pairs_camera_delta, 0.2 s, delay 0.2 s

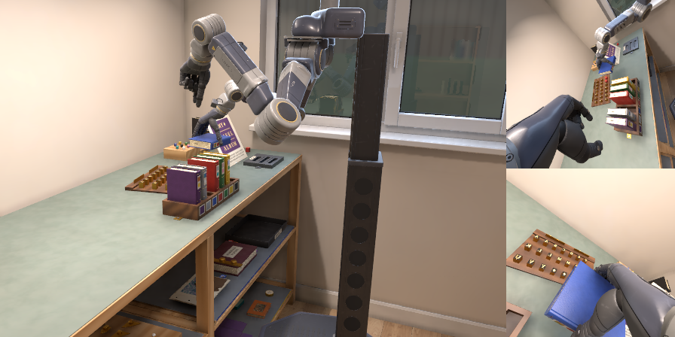R -184 -112 1914, -2 96 27, -89 -14 44, 96, tips 15 -14 122, 21 111 121, 4 105 126, -12 106 121, -28 104 102. L -164 -199 1383, -16 94 30, 28 33 -90, 25, tips 15 -19 124, 15 -75 125, 7 -43 74, -10 -40 66, -21 -39 60. Base. Camera 590, 2 -96 -28

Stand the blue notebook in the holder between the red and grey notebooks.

R: position x=+1 y=-28 z=-8 rotation rx=+0.1 ry=+0.0 rz=+0.0 grip=-4 thumb thumb_x=-4 thumb_y=+28 thumb_z=+3 index index_x=+0 index_y=-20 index_z=+6 middle middle_x=+0 middle_y=-14 middle_z=+1 ring ring_x=+0 ring_y=-9 ring_z=+2 little little_x=-1 little_y=-2 little_z=+1 | L: position x=+1 y=-26 z=-8 grip=+1 thumb thumb_x=+0 thumb_y=+0 thumb_z=+0 ring ring_x=+0 ring_y=+0 ring_z=+0 little little_x=+1 little_y=+0 little_z=-1 | base forward=+0 left=+0 turn_left=+0.0
